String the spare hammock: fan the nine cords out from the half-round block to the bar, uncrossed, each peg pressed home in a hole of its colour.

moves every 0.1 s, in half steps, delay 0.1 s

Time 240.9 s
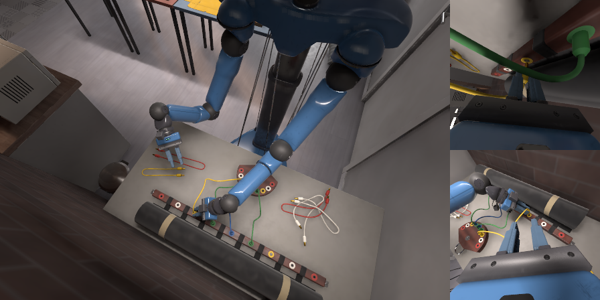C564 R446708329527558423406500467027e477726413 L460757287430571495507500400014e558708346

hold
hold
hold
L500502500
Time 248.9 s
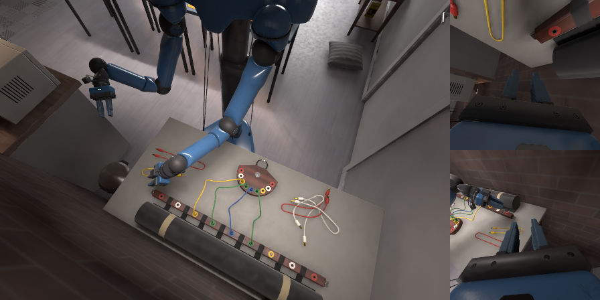C564 R359699386515542411401500483027e406728459 L407739321430571489519503402027e500717384

L512510503513446501500
L514510502513442499500
L515512504513442499500
L517514507515442500500
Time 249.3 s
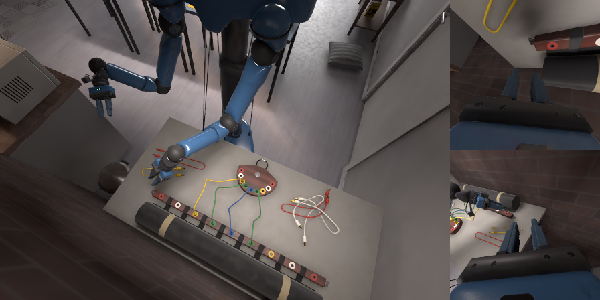C564 R359699387515542411401500483027e406728459 L409741322440573469557512419027e501721391

L518514508514442502500
L518514508513440501500
L519516511513440499500
L521514511515442500500
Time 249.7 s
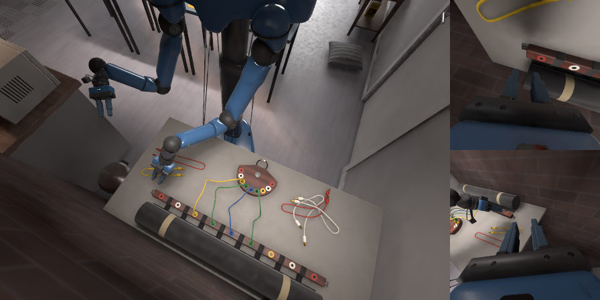C564 R359699387515542411401500483027e406728459 L414745323457577453586519453027e500723396

L521516511515442500500
L523518512515440500500
L522518516515440500500
L522516516515442500500
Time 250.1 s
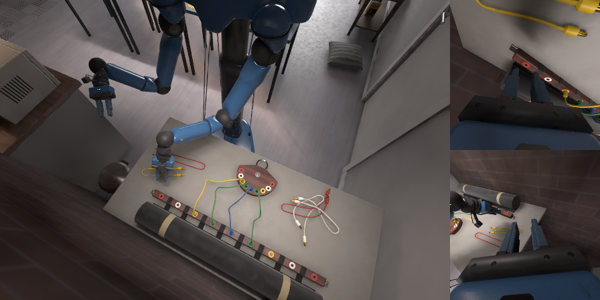C564 R359699387515542411401500483027e406728459 L419748326480583448597522498027e496721398

L522516516513442499500
L522516516513440499500
L521518518515442500500
L520518519514442502500
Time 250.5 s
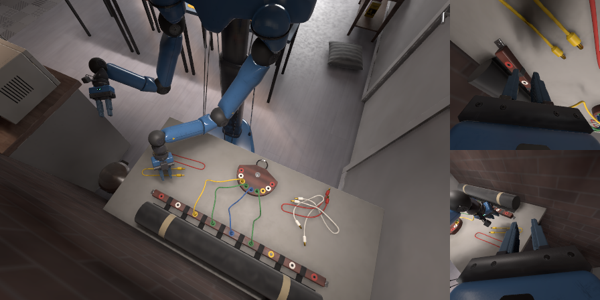C564 R359699387515542411401500483027e406728459 L423752330503588453588520543027e490717397

L518516519514442502500
L518516519515442500500
L518518519515440500500
L515518520515440500500
